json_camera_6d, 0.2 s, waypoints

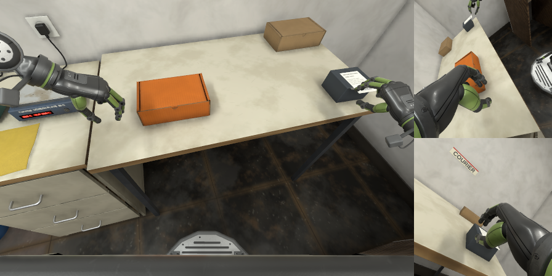R 493 -135 590, -15 -26 95, -18 -94 -29, 28, tips 15 25 124, 23 68 125, 6 69 125, -10 40 66, -22 39 60. L -269 -57 499, 0 57 82, -94 27 -19, 36, tips 15 -21 124, 23 -72 125, 6 -72 125, -10 -40 66, -21 -39 59. Base. Head 0 55. Camera 515, 0 -57 -82
{"right": {"position": [0.493, -0.135, 0.590], "rotation": [-0.971, 0.218, -0.096, -0.183, -0.940, -0.287], "gripper": 0.028, "thumb": [0.015, 0.025, 0.124], "index": [0.023, 0.068, 0.125], "middle": [0.006, 0.069, 0.125], "ring": [-0.010, 0.040, 0.066], "little": [-0.022, 0.039, 0.060]}, "left": {"position": [-0.269, -0.057, 0.499], "rotation": [0.332, 0.771, -0.543, -0.943, 0.273, -0.188], "gripper": 0.036, "thumb": [0.015, -0.021, 0.124], "index": [0.023, -0.072, 0.125], "middle": [0.006, -0.072, 0.125], "ring": [-0.010, -0.040, 0.066], "little": [-0.021, -0.039, 0.059]}, "base": [0.000, 0.000, 0.000], "head": [0.001, 0.960]}

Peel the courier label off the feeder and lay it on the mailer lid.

{"right": {"position": [0.543, -0.141, 0.596], "rotation": [-0.980, 0.177, -0.088, -0.134, -0.921, -0.365], "gripper": 0.028, "thumb": [0.015, 0.025, 0.124], "index": [0.024, 0.068, 0.126], "middle": [0.006, 0.069, 0.125], "ring": [-0.010, 0.040, 0.067], "little": [-0.021, 0.039, 0.060]}, "left": {"position": [-0.269, -0.057, 0.499], "rotation": [0.332, 0.771, -0.543, -0.943, 0.273, -0.189], "gripper": 0.036, "thumb": [0.016, -0.021, 0.124], "index": [0.023, -0.072, 0.125], "middle": [0.006, -0.073, 0.125], "ring": [-0.010, -0.041, 0.066], "little": [-0.021, -0.039, 0.060]}, "base": [0.000, 0.000, 0.000], "head": [-0.001, 0.958]}
